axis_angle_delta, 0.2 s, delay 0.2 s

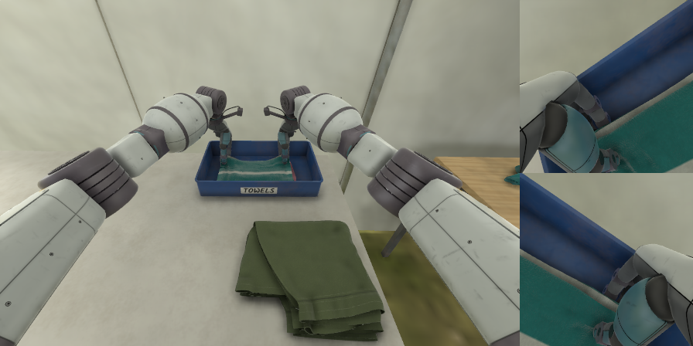R 956 -100 51, -43 0 -90, 90 -1 -43, 20, tips 21 38 153, 30 78 154, 6 77 154. L 957 147 49, -44 0 -90, -90 0 44, 20, tips 21 -38 153, 30 -78 155, 6 -77 155. Base. Head 0 39. Camera 235 0 557, 78 0 -63, 0 -100 0

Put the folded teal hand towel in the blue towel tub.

right position: 0.3 0.0 0.1; rotation: -0.02 -1.00 0.00 5.2; gripper: 2.8; thumb: 0.0 -0.4 0.0; index: 0.0 0.5 0.0; middle: 0.0 0.5 0.0
left position: 0.3 0.0 0.0; rotation: -0.08 -1.00 0.00 5.1; gripper: 2.7; thumb: 0.0 0.3 0.0; index: 0.0 -0.3 0.0; middle: 0.0 -0.5 0.0
base: 0.0 0.0 0.0
